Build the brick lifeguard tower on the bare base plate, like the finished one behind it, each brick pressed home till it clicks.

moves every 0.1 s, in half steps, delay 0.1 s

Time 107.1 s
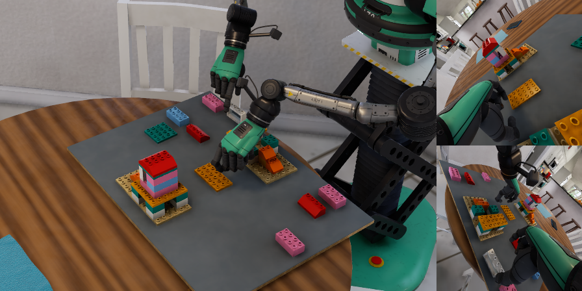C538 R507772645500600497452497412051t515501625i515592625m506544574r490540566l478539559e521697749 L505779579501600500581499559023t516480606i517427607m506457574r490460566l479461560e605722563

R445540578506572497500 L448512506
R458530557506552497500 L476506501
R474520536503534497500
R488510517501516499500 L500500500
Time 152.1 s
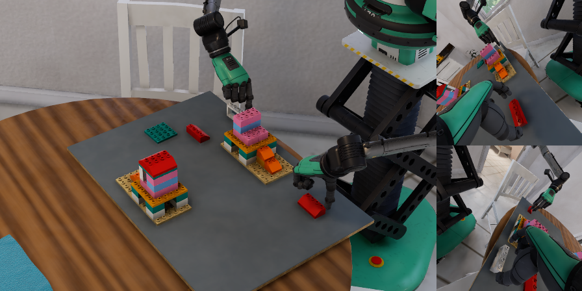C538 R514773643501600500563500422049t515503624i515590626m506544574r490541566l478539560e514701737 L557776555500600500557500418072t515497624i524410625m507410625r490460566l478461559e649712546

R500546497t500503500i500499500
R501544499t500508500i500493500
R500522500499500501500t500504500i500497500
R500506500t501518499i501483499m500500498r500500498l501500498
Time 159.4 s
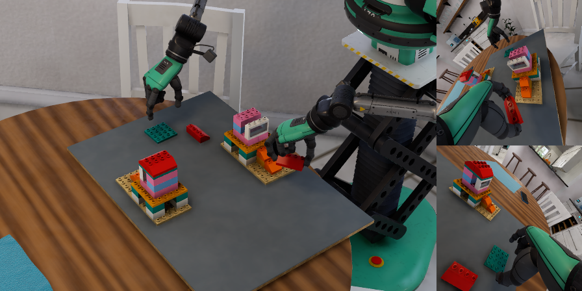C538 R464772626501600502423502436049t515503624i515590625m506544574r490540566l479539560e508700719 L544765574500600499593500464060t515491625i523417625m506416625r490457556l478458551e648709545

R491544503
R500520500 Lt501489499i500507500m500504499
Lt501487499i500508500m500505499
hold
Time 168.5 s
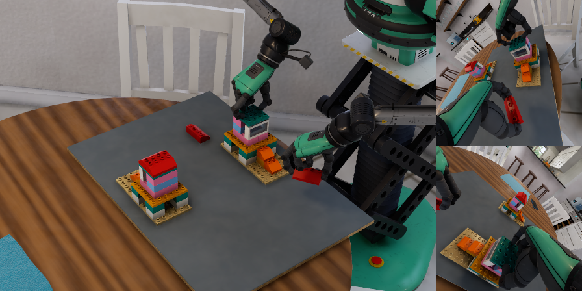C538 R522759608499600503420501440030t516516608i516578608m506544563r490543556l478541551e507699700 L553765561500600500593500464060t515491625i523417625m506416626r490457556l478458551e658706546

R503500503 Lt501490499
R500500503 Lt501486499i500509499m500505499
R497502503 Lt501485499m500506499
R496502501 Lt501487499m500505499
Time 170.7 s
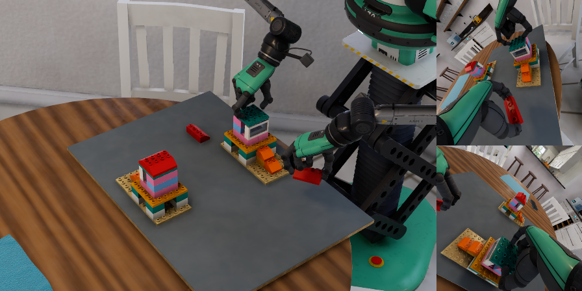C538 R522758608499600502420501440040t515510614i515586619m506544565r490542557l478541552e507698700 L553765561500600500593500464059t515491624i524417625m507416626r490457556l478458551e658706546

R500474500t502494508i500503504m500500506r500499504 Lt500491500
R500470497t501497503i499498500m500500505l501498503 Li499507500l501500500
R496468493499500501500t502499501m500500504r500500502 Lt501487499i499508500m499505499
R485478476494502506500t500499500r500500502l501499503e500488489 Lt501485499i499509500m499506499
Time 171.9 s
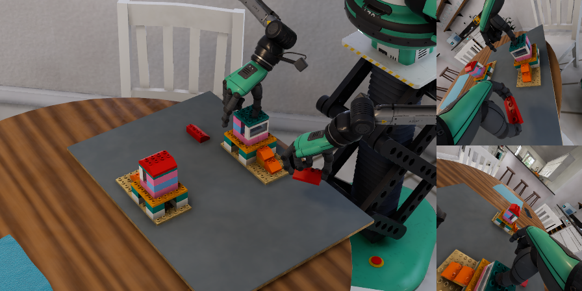C538 R514755597491599494419489442053t514500624i515592625m506544574r490540566l479539559e508699694 L553764561500600500593500464059t515491624i524417625m506416626r490457556l478458551e658706546

R500550506 Lt501490500i499506500m500503500
R494502497500500500500t503502501
Rt504501501
Rt504500501 Lm500503499
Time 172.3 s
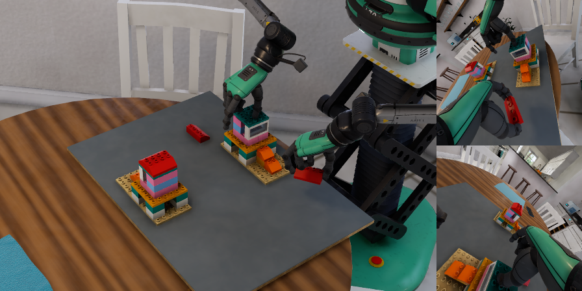C538 R515755597495600496419493442050t513502624i515592625m506544574r490540566l479539559e508699694 L554765562500600500593500464060t515491625i523417625m507416626r490457556l478458551e658706546

hold
hold
R500502500 Lt501487499i500508499m500505499
R499500501 Lt501483498i499510499m500507499
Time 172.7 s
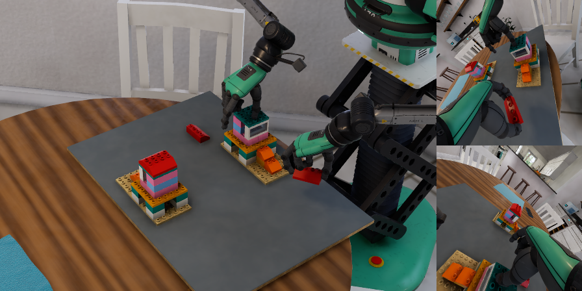C538 R514754597493600494419491442052t514501625i515592625m506544574r490540566l479539559e508699694 L553764561500600500593500464060t515491625i523417625m507416625r490457556l478458551e658706546

R494490511
R490482524499500504500t503502500 Lt501484498m500506499
R482488536497502506500t501501500 Lt501487499i500508500m500504500
R479500542497502506500t499499500e496492542 Lt501489500i500507500m500503500
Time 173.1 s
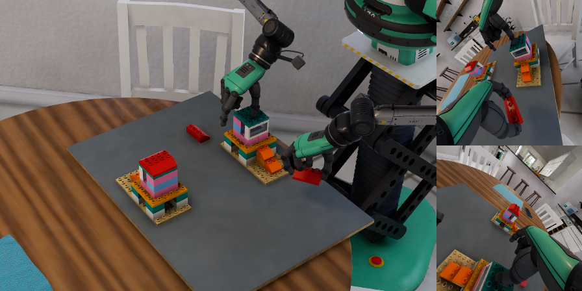C538 R512752599491599494419489442050t517503625i515592625m506544574r490540566l479539559e507698699 L553765561500600500593500464059t515490624i523417625m507416625r490457556l478458551e658706546

R487514529t498499500 Lt501491500i500506500
R494520511 Lt501492500m500503500
R501538501 Lt501491500l500500501
R500554500 Lt501489499i499508499m499504499
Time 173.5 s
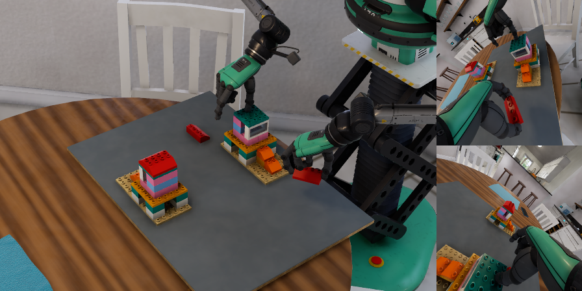C538 R510754604489599492419486443051t515502625i515592625m506544574r490540566l479539559e507698703 L553764561500600500593500464060t515491625i524417625m507416626r490457556l478458551e658706546

R500554503t501500500 Lt501486499i499509499m499505499
R498546507 Lt501485499m500506499
R494502497499500501500t503500500 Lm500505500l500500499
Rt503499500
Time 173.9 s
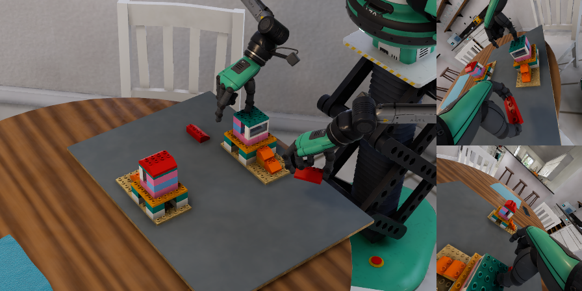C538 R510755604492599493419490442050t513503624i515592625m506544574r490540566l479539559e507699702 L554764562500600500593500464059t515491624i523417625m506417625r490457556l478458552e657706546

Rt503498500
hold
Rt503502501
Rt503502501 Lt501488499i500507500m500503499
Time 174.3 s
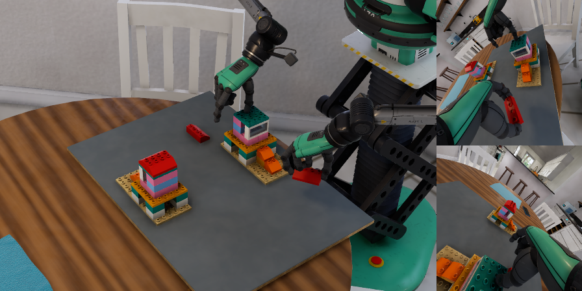C538 R509755603491599492419488442053t514500624i515592625m506544574r490540566l479539559e507699703 L553764561500600500593500464059t515491625i523417625m506417626r490457556l478458551e657706546

R499502499 Lt500490499i500506500
R497498500500498500500 L497498503500498500500
R494488503500492500500 L491490511500492500500t500491500m500503500
R489484508501478499500t503502500 L481480527500484500500l501500501
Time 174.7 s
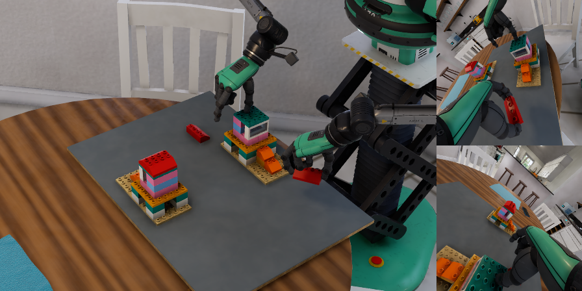C538 R509754604491599492420488441052t516501624i515592625m506544574r490540566l479539559e507699704 L553764562500600500594500465060t515491624i524417625m507416625r490457556l478458551e657706546

R477496519504454499500t501501500e500482561 L467470552499468499500t501492500m500502500r500501501
R467518532506432497500t498500500e504482579 L449464577499452499500t501490500m500503500
R460534539506420497500t498499500e509486578 L435460596499440499500t501488499i499507499m500504499r499500500
R460542539506418497500e507480557 L430462601499434501500t501487499i499508499m500505499
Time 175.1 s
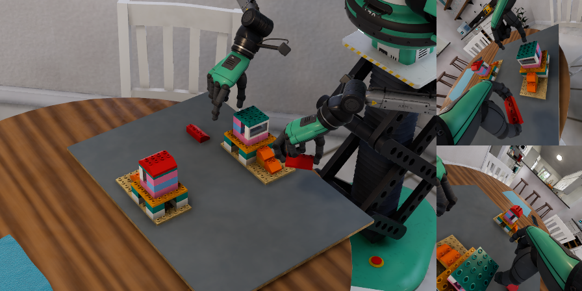C538 R505755608495600493445492417051t516502625i515592625m506544574r490540566l479539559e507695717 L545758573501600499599499490060t515491624i524417625m507416626r490457557l478458552e646708545

R461540532504426499500 L435464591499438501500
R464538526503434500500 L443472580499446501500t501489500i499507500m500503500r500500499l500500499
R467538526503438500500 L449476571499450501500t501490500i499506500
R468538528504438501500 L453482570499454501500t501491500m500502500
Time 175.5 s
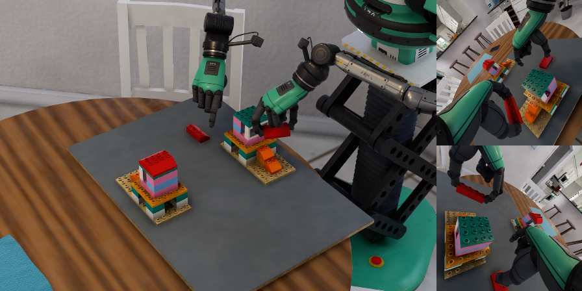C538 R497764614499600496493496400051t516501625i515592625m506544574r490540566l479539559e508695721 L532751591501600499595499531060t515491625i523417625m507416626r490457556l478458551e622714550

R468540528504436501500e503552486 L455486569500456500500t501490499m500503499
R468544528504432501500e503560472 L464494555500466500500t501486499i500509500m500505499
R468548531504428501500 L477506536500478500500t501485499
R474538525503438503500 L490512515500488500500t501487499
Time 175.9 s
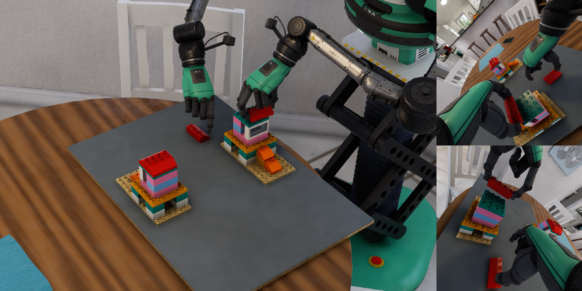C538 R491772621500600499538499407051t516501625i515592625m506544574r490540566l479539559e509705716 L524749603501600500583500556059t515491624i523417625m507416625r490457556l478458551e605716560

R483528517503458503500 L499508504t501488499i499508499
R490514510503476503500
Lt501489499i499507499m499504499
Lm499503500
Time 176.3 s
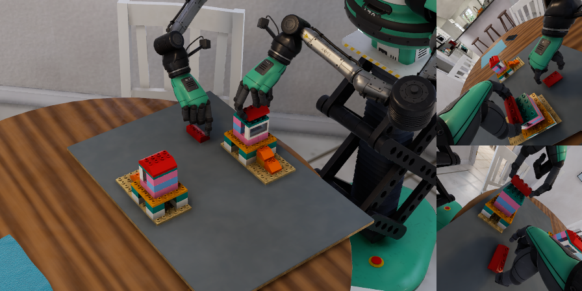C538 R487777624499600500562500421051t516501625i515592625m506544574r490540566l479539559e509707711 L523751605501600500581500559059t515491624i523417625m507416625r490457556l478458551e604716561

Lt501490500i500506500
Lt501491500i500505500m500502500
Ri501501500m500500501 Lr500500501l501500501
Rt499496500i503505500m499501513
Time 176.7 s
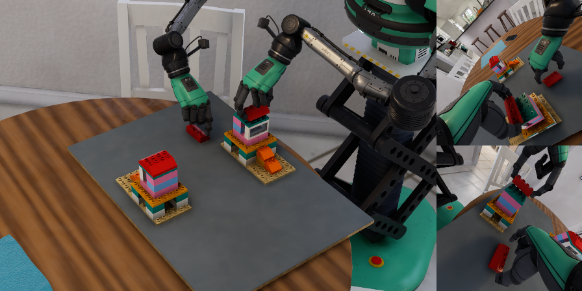C538 R487777624499600500562501421051t516501625i515592625m506544574r490540566l479539559e509707711 L523751605501600500581500558060t515491624i523417625m506416626r490457556l478458551e604716561

Rt499491500i505509500m498515536
Rt500489499i506509500m499546547
Rt500491498i506508499m501558534
Rm502541512
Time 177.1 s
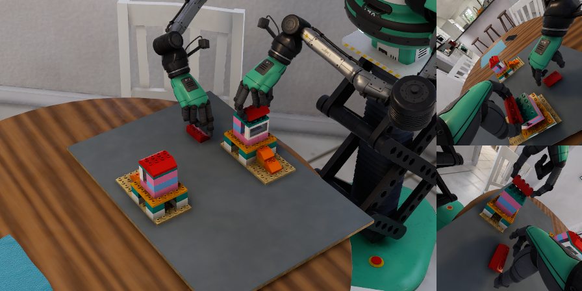C538 R487777624499600500562501421081t515491624i521602625m504573621r490540566l479539559e509707711 L523751605501600500581499558060t516491624i523417625m506416626r490457557l478458552e604716561

Rm502522500
Rt500499500
Ri500501500
Lt500490500i499507500m500503500
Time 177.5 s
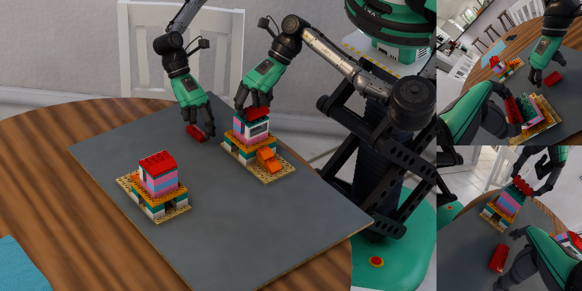C538 R487777624499600500562501421096t515488623i524605624m507606625r490540566l479539559e509707711 L523751605501600500581499558060t516491624i523417625m506416626r490457557l478458552e604716561

hold
Rt500503501i500495501m500496500 L500502500t500489499m500504499r500500499
Rt500509501i500489501m500490500 L500510500501500501500t501487499i500508499m500505499
Rt500511501i500486500m500487500 L499516499503498503500t501485499i500510499m500506499l500500499
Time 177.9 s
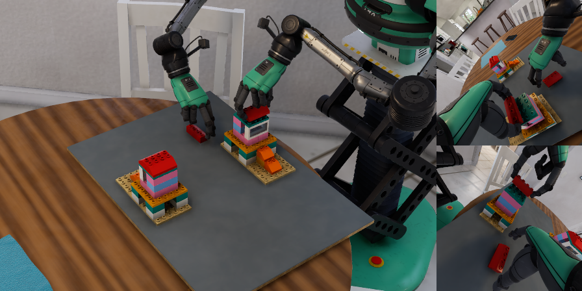C538 R487777624499600500562501421094t515491624i524599625m507602625r490540566l479539559e509707711 L523752605501600500581500558059t515491624i523417625m506416625r490457556l478458552e605717561

Rt500511500i500495500m500489500 L500512497i500509499
Rt500505500i500496500m500494500 Lt501487499i499508499m500505499
Ri500497500m500499500 L503500500t501488500i499507500m500503500
R501500501501500499500t500507500i500494500m500496500r500500499l500500499 L503502503t501490500i499506500m500502500
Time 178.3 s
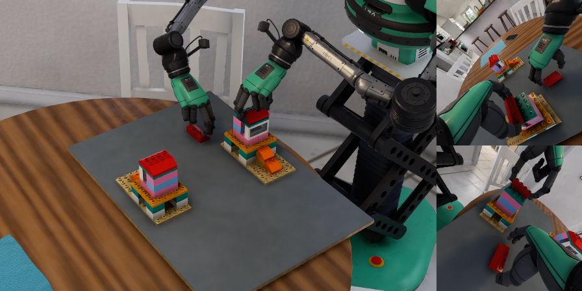C538 R487777624499600500562501421075t515501624i524591625m507591625r490540566l479539559e509707711 L523753604499600501581500559059t515491624i523417625m507416625r490457556l478458551e606718560

Rt500502500i500499500m500499500r499500500l500500501 L500502503t501491500
Ri500501500 L499502504t501490499m500503499
Rr500500501l500500501 L497502503t501486498i499509499m500506499
L497502500t501484498i500510499m500507499
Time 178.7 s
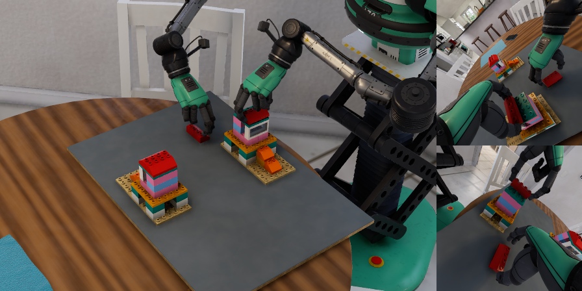C538 R488777624500600501562501421071t515504624i524590625m507590625r490540566l478539560e509707711 L523753605499600501581500559059t515491624i523417625m507416625r490457556l478458551e605718561

L497500497t502485499m500506500
L500502497t502487500i500507500m500504500
L501504499t501490500i499506500m500502500e501494496
L501506501t501491500i499504500m500501500l500500501
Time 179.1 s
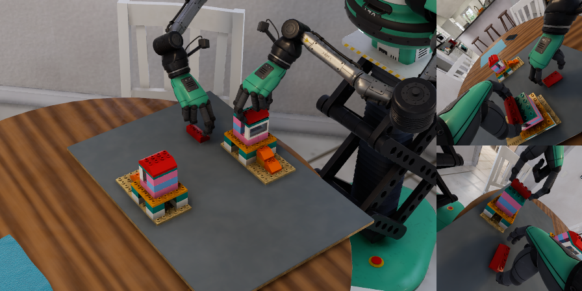C538 R488777624500600501562501421072t515503624i524590625m507590625r490540566l478539560e509707711 L523753604499600501581500559059t515492624i523418625m507417625r490457556l478458551e605717560

Lt501492500r500500501
Li500505500
Lt501490500
Lt501489500i500506500m499503500l501500500
R499504499 Lt501492500i500504500m500502500
R499524499 L500502500t500498500i500501500m500501500l500500499
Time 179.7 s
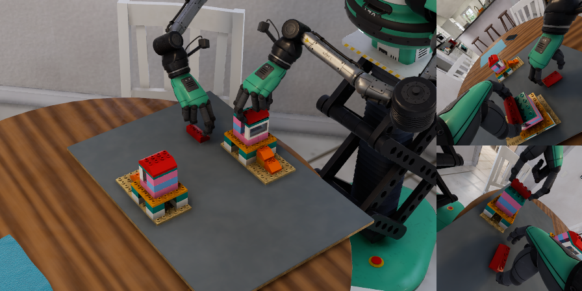C538 R488777624500600501562501421072t515503624i524590625m507590625r490540566l478539560e509707711 L523753605499600501581500559060t515491624i523417625m506416626r490457557l478458552e605717560

R500540497t500504500i500496500m500497500 Lt500501500i500499500m500499500l499500500
R500536500t500505500i500494500m500495500 L500500500t500502500i500499500
R500516500t500505500m500495500 Lt500502500i500498500m500498500
R500504500500502500500t500501500i500499500m500499500 L500494500t500503500i500497500m500497500
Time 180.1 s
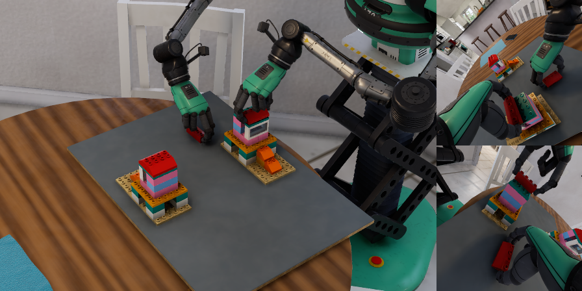C538 R487784624500600501562501421064t515507624i524585625m506586625r490540566l478539560e509710709 L523753605500600501581500559063t515493624i523416625m506415626r490457557l477458551e605717560

Rt501512500i500494500m500495500r500500498l501500499 L500488500t500504500i500494500m500494500r500501502l501500501
Rt501525497i499488499m500489498r500500497l501500497 L500474500t500503500r500500503l501501503
R500498500t502534493i499483498m499484497r500500497 L494462497t500501500r500500504l501502505
R500490500t502529495i499485499m499487498r500500497l501500497 L476456481r500500504l501502505
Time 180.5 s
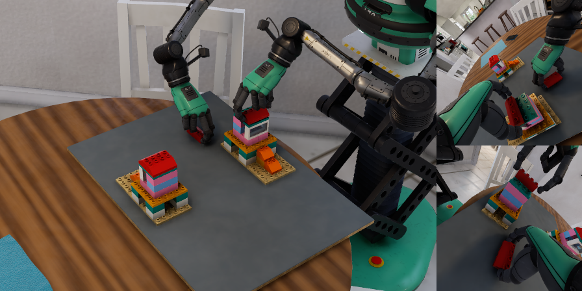C538 R487784624500600501561501421058t515511624i524584625m507584625r490540564l479539558e509711709 L523750604499600501581500559072t515497624i523410625m507410626r490458559l478459554e604715560

R500476500500498500500t502524496i499486499r500500497 L461462465499500499500r500500503l500500503
R504458499500492500500t501518498i499489499m500490499r500500497l501500498 L458492462l500500502
R510450496500488500500t501513499i499491500m500493499r500500497l500500498e494476500 L469522471499502499500r500500502
R513458496500488500500t501510500i500493500m500495500l500500498e494478497 L485532484l501500501
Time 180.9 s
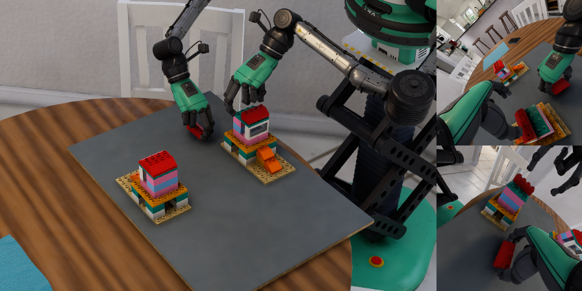C538 R488778624500600501564501423058t515510624i524584625m506584625r490540561l479539555e509708710 L516746598501600501581499559073t515497624i523410625m507409626r490458563l478460558e602713561

R509470497500490500500t500507500i500495500m500496500r500501497l500500498 L496528496r500501501l501500501
R504486499t500506500i500496500m500497500l500501498 L500536500r500501501
Rt501509499i499495499l500501499 L501542501l500501501
R500500500501498499500t501514499i499493500m500494499r499502499l500501499 L503542500r500501501
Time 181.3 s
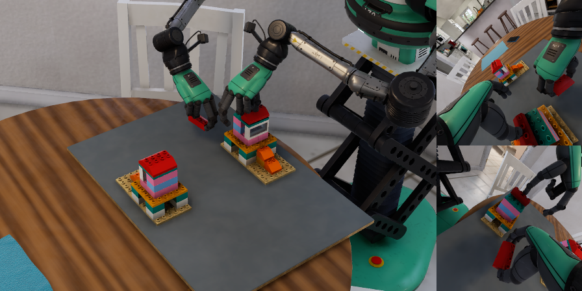C538 R489773623500600501568501426060t515509625i524583625m506584625r490541558l479540553e508706709 L514750597500600501581499558075t514499624i523410625m507409626r490459565l479460559e603715561

Rt501518498i499491499m500493498l500501499 Lt502497501
Rt501516499i500492500m500493499 Lr500501501
Rt501514499m500494499r500501499l500501499 Lt503497501
Rt501512500i500494500m500495500 Lt503496501
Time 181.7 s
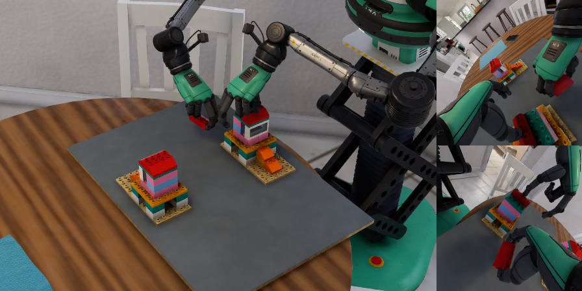C538 R490773623500600501568501427059t515510624i524583625m507584625r490542557l478541552e508706709 L514751597502600503581497558075t513499624i523410625m507409626r490460566l478461560e603715561

Rt501511500m500496500 Lt503495501
R497500497t501510500 L504536501t504495501
hold
Rt501515499i499492500m499493499 Lt504495502
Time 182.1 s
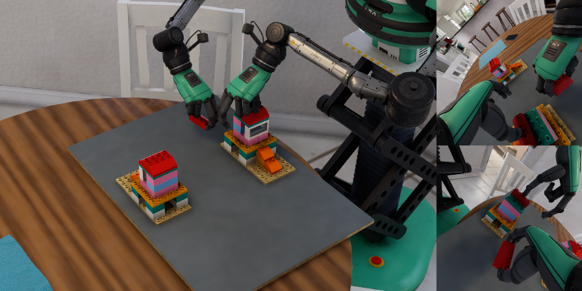C538 R490773623500600501568501427059t515509625i524583626m507584626r490543556l478542551e508706708 L514751597503600503581496558074t513498624i523410625m507409626r490460566l478461560e603715561

R496502499t501517498i499491499 Lt505494502
Rm500493498
Rt501516498
R499492499500498500500t501513499i499493500m500494499 L503524500496500504500t505493501
R503478497500492500500t500511500i500494500m500495500 L500506500499500501500t505496501i500501500e501496496
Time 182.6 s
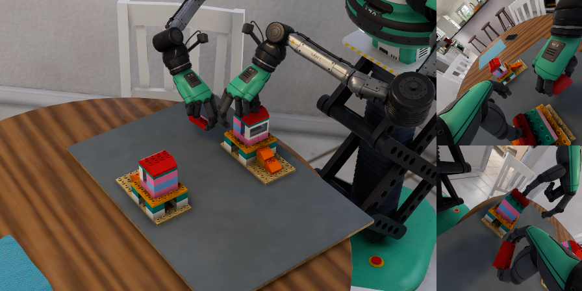C538 R490773623500600501568501427059t515509624i524583625m507583625r490543556l478542551e508706708 L514751597503600503581496558074t514498625i523410625m507409626r490460566l478461560e603715561

R514454492500476500500t500510500i500495500m500496500 L503490497499500501500t502499500
R534434486500452500500t500509500 L509474494t501494500i500504500m500504499r500500499l501500499
R551420481500434500500t501510499e495466449 L533464479t500494500r500500498l501499498
R561422477500422500500t501515499i499492500m500494499 L562466460497498503500t500493500i500505500m500505500r500500498
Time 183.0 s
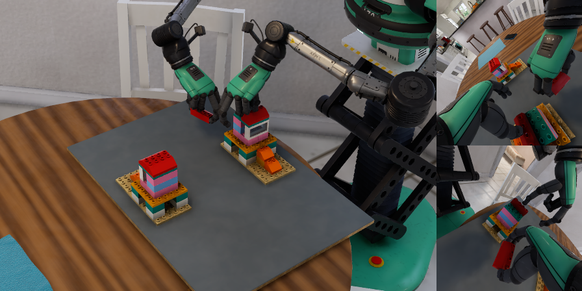C538 R494763621500600501583501445060t515509625i524583625m507584625r490543556l478542551e507701703 L515748596503600504582495557067t516494625i523412625m507411625r490460566l479461559e605713559

R564430474501416499500t501516499m500493499 L589474442t500492500i500505500m500506500r500499498l500499498
R564440474501412499500t501515499 L602482432499500501500t499503499i500499500m500499500r500500502l500500502
R563450476503412500500t501514499m499494499e516474415 L609490428r500500502l500500502e624484450
R563460476503414500500t501513499i499493499e520474417 L610494430497500500500e632476459
